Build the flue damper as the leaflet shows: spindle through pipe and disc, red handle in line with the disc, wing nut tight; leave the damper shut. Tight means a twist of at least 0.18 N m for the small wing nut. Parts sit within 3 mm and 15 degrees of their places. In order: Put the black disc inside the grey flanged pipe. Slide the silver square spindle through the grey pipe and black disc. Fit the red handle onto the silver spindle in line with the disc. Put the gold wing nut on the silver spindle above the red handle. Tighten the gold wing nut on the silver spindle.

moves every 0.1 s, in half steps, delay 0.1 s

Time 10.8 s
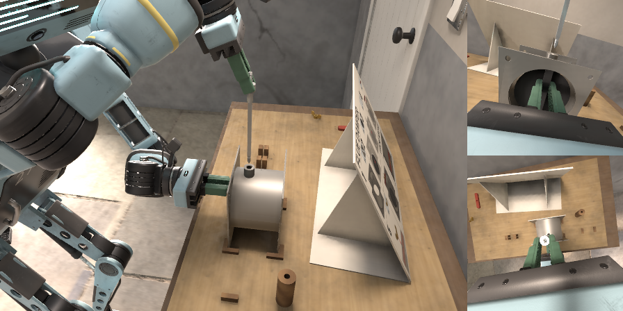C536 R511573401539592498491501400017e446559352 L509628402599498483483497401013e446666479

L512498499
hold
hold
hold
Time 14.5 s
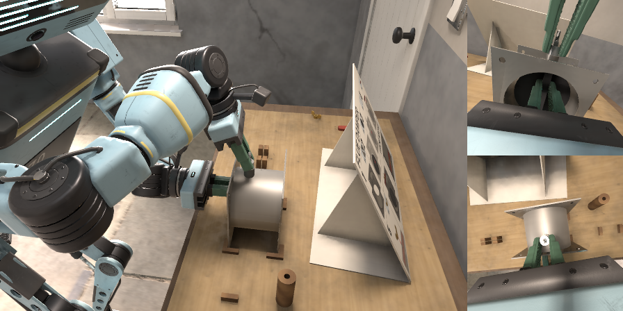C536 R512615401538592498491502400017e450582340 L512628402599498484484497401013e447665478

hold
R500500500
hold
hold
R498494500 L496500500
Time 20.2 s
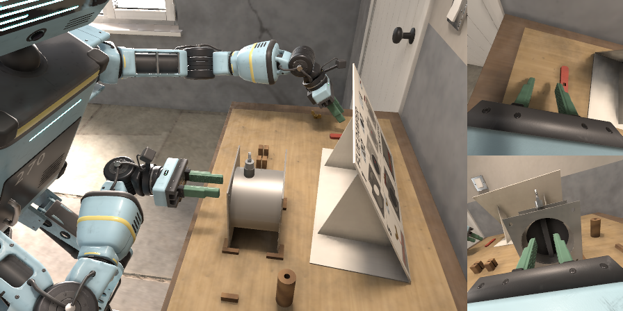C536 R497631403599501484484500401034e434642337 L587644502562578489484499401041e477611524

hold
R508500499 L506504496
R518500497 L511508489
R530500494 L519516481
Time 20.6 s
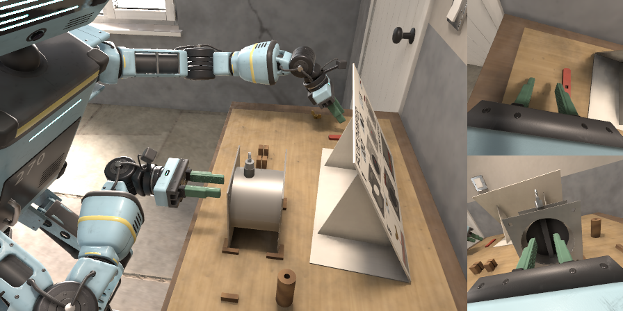C536 R498631403599501483484500401034e434642337 L588645501562578489484499401041e478611523

R538500493500500502500 L525522478498500500500
R542500493 L525526480
R540500493 L523526486
R532500494 L520522493
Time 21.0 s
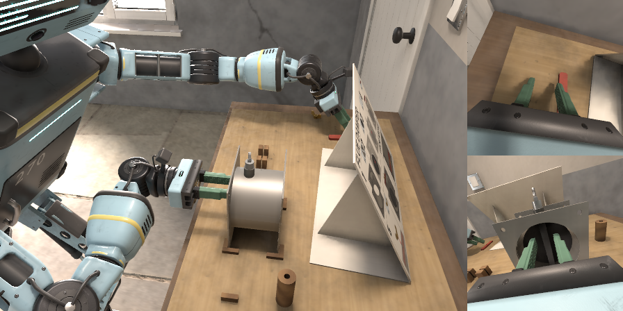C536 R506631401599501483483500401034e435641336 L593650497562578488483498401041e481611514

R524498496 L516518497
R518500497 L510514499
R512502499 L506516500502500502500
hold
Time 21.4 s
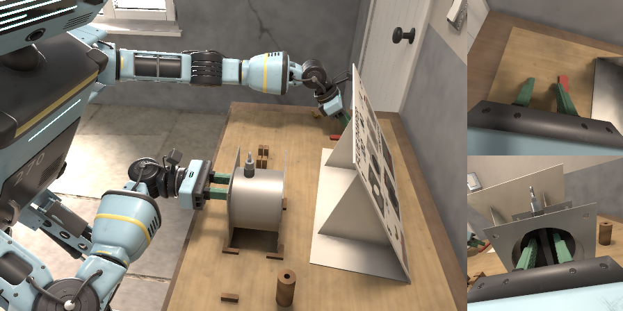C536 R511631400599501483483500401034e436639336 L595652496562577487483497401041e484608506

hold
R504502500500500502466 L504516502502500500460
hold
R502500500
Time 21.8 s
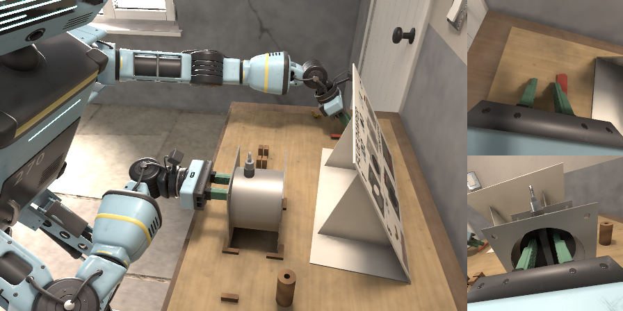C536 R512631400599502483483500401027e436639336 L596653496561578487482497402024e485607503

hold
hold
hold
hold
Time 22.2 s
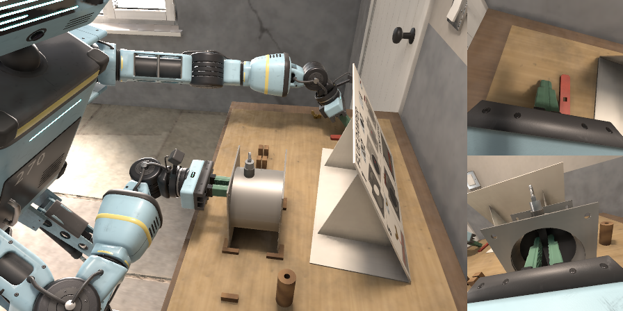C536 R512631400599502483483500401013e436639336 L596654496562578488483498402000e485608503

hold
L500500500
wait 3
L500500502500500500540
L500500502500500500540
L500500502500500500536
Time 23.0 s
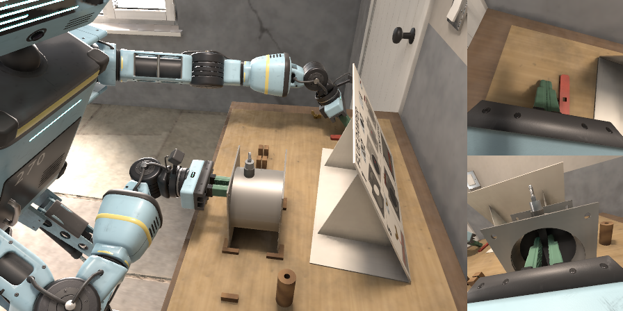C536 R512631400599502483483500401013e436639336 L596654496562578487483498402006e485607503

hold
hold
hold
hold
L496496500
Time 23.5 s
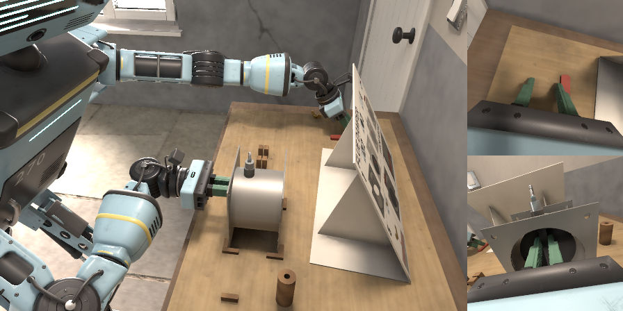C536 R512631400599502483483500401013e436639336 L596654496562578488483498402042e485607503

L488488501
L480478503
L474470506
L472466506
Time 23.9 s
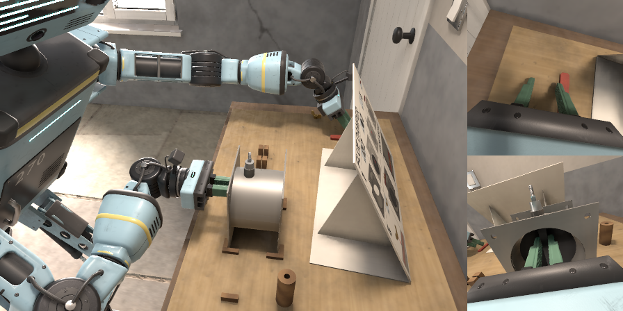C536 R512631400599502483483500401013e436639336 L594651497562578488483498401042e483610511

L474470504
L482480501
L490490501
hold
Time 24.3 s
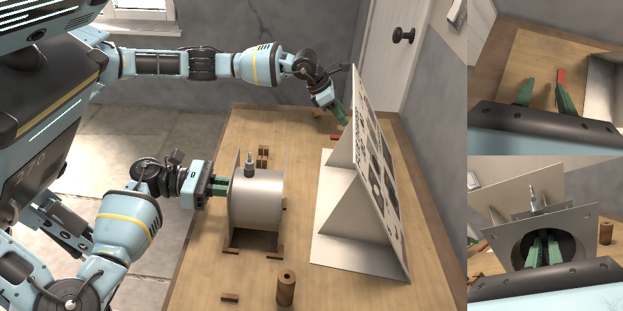C536 R512631400599502483483500401013e436639336 L588645498562578488483498401042e479611520

L500498500
hold
hold
hold
L497504490500498504500
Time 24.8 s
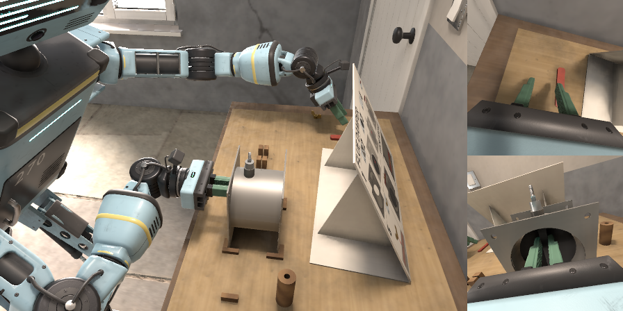C536 R512631400599502483483500401013e436639336 L588644498562578488483498401042e479610521

L495508478503496508500
L491514462503494512500
L491518453503492516500
L495524458501494514500
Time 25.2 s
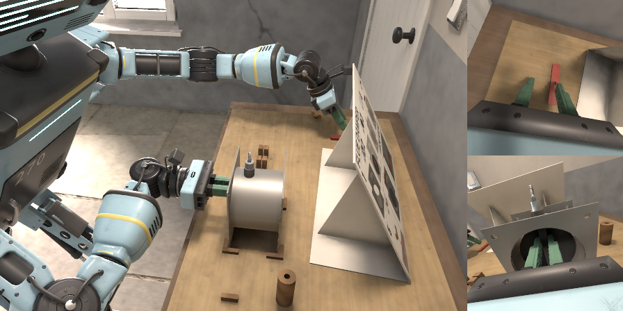C536 R512631400599502483483500401013e436639336 L587647492557582491486498401042e480610517

L502526472501496508500
L509526487
L514524493
L512518499
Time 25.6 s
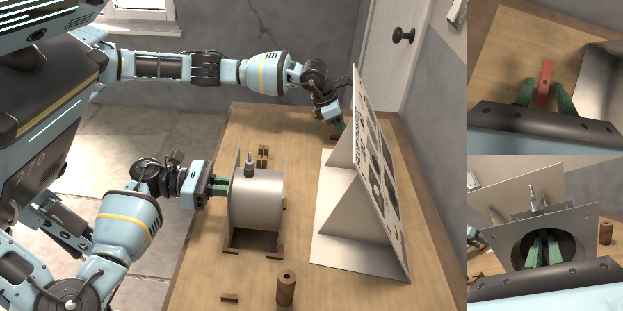C536 R512631400599502483483500401013e436639336 L588652487552585493489498401042e483609508

L508510499
hold
L500504500
L500504500500500500460
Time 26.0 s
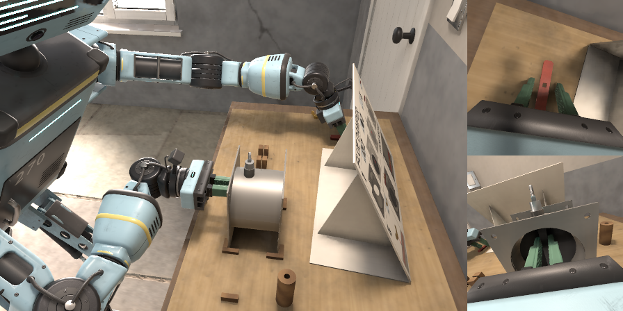C536 R512631400599502483483500401013e436639336 L589654486553585493489498401042e484609504

L500504500500500502460
L500504498500500502465
hold
hold
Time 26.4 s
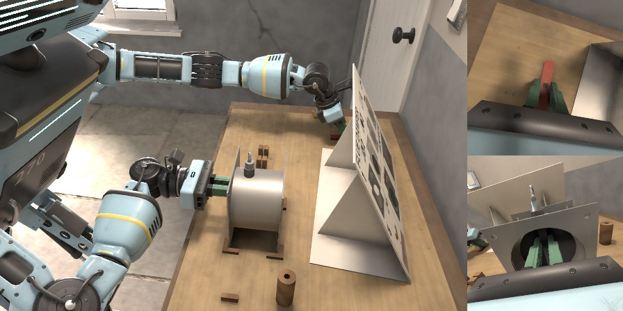C536 R512631400599502483483500401013e436639336 L589654487552585493489499401020e484609504

hold
L494494498
L486482499
L472462500498506500500
L454446495494512500500
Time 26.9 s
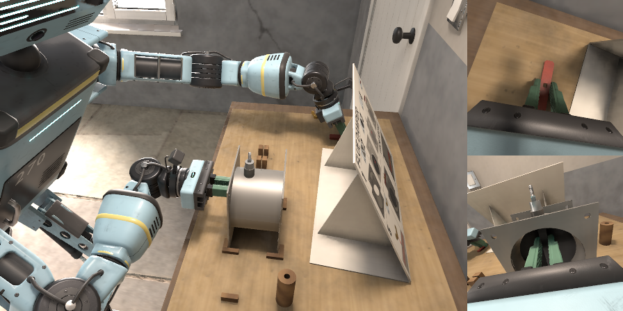C536 R512631400599502483483500401013e436639336 L588652486552585493489499401020e484609507

L437434488492522501500
L426432479492530501500
L426434469492536501500
L429434461494538500500
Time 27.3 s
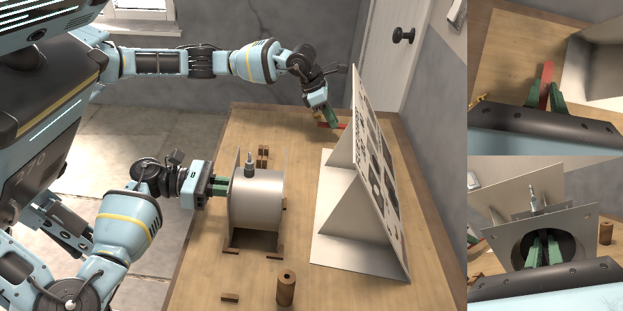C536 R512631400599502483483500401013e436639336 L575640484551584482475495403020e478610524

L435436452498538498500
L436436444498538498500
L440440438500538498500
L445440431502538498500
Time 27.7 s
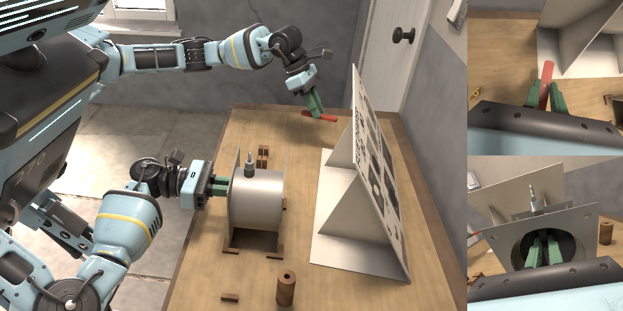C536 R512631400599502483483500401013e436639336 L561626475545583468449494414020e474607531

L447442423502540498500
L449446419502540500500
L449450419502538500500
L450452417502536500500
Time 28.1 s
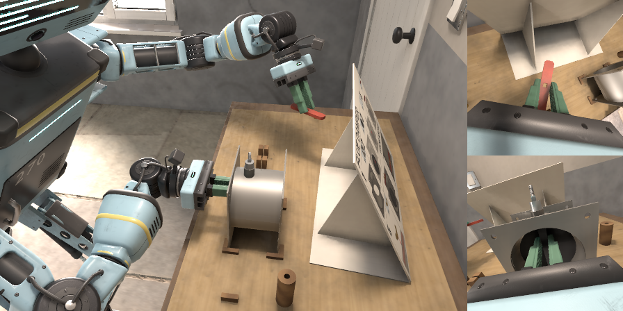C536 R512631400599502483483500401013e436639336 L549614459535584458427496432020e477604527

L450454413502536500500
L448458409502538500500
L446464409502538500500
L446466411500538500500
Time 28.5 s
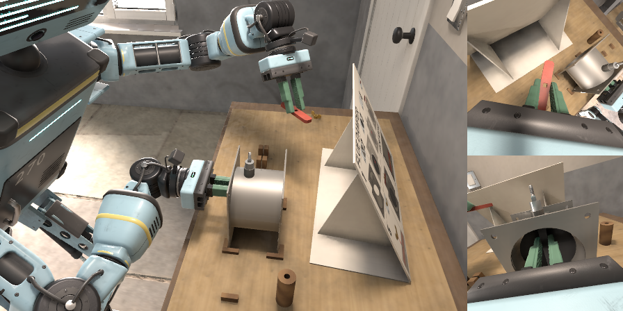C536 R512631400599502483483500401013e436639336 L538605440523585452411498455020e482599517

L444470412498536500500
L440478414498536502500
L436486416500538500500
L435494420500536498500
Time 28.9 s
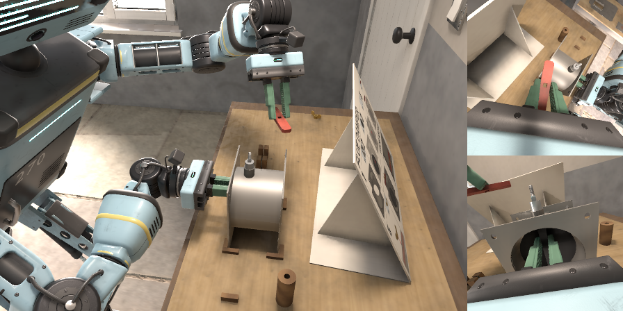C536 R512631400599502483483500401013e436639336 L526599421508585447402497481020e486596504

L431504428500534498500
L432512438500532498500
L447516457500526498500
L468512476500516498500
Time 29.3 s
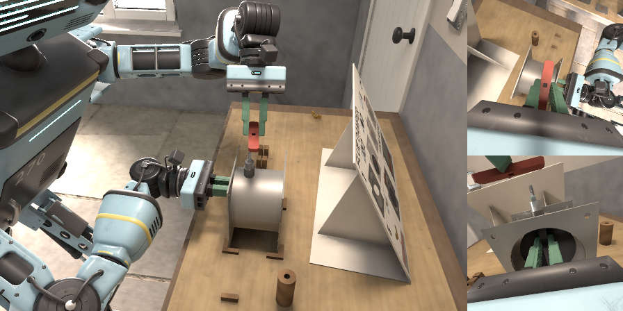C536 R512631400599502483483500401013e436639336 L511600406495585448400499507020e487596493

L485506491
L496502498500502500500
hold
L500500500
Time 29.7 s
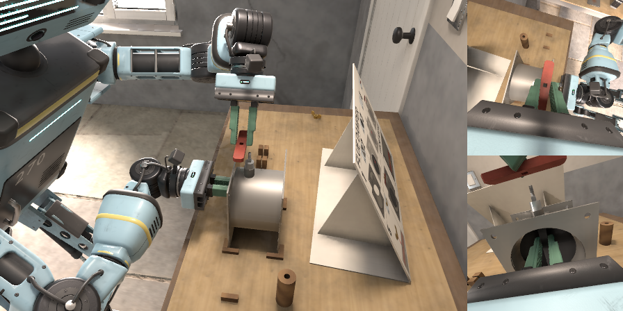C536 R512631400599502483483500401013e436639336 L507601402492585448401500515020e487597491

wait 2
L504500500
L510502497
L516504497
L518508497502500500500
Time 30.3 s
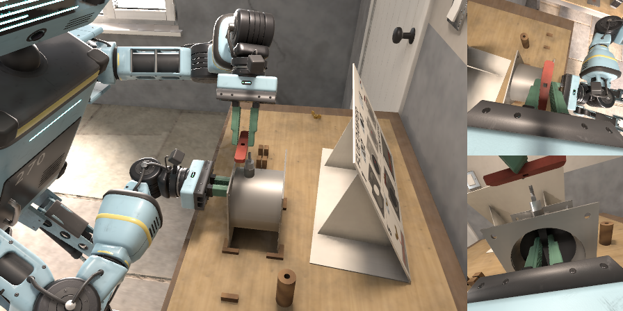C536 R512631400599502483483500401013e436639336 L508602402492585448401500515020e487597491

L514512497
L508516497
L504518500
L502518500
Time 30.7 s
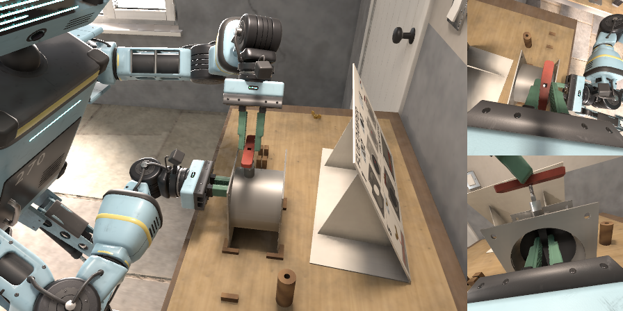C536 R512631400599502483483500401013e436639336 L511604401492586449401500515020e487598489

L500518500
L498518500
L498514500
L500508500
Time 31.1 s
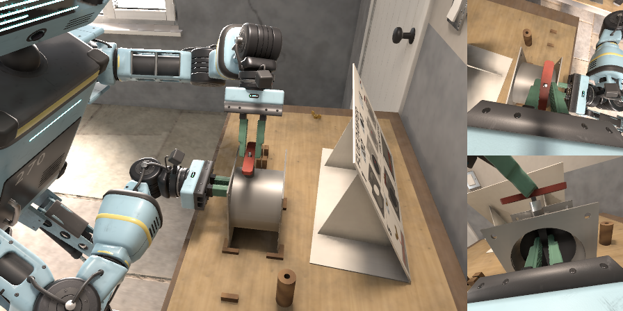C536 R512631400599502483483500401013e436639336 L511608401492586449401500515020e487600490

L500502500
hold
hold
L500502500500500502522
hold
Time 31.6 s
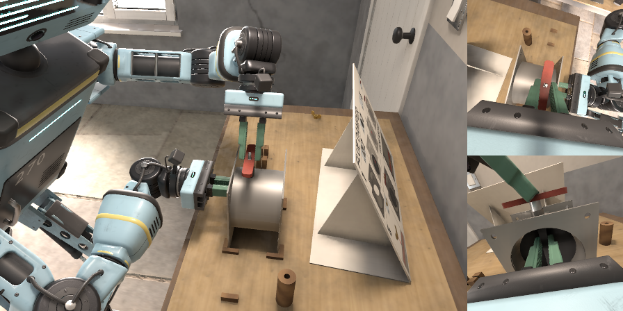C536 R512631400599502483483500401013e436639336 L511609401492586449401500515020e487601491

L500500500
hold
L500494504
L501484510
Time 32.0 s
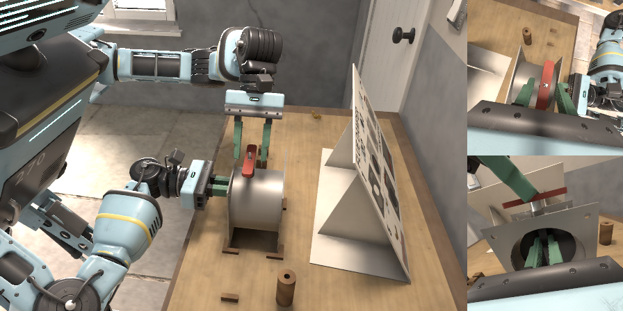C536 R512631400599502483483500401013e436639336 L511610401491586449401499515042e487601490

L505470522
L512458537
L524468557502496500500
L535492572502492500500
